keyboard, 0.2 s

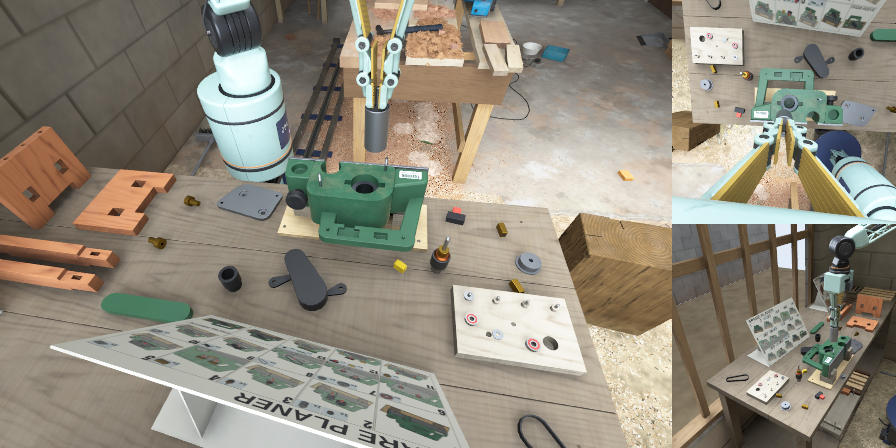R 57 262 492, 2 100 -2, -97 2 26, 7. Camera 582, -3 77 64, 100 4 0

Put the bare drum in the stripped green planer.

> a42 f5 w18 e2 x7
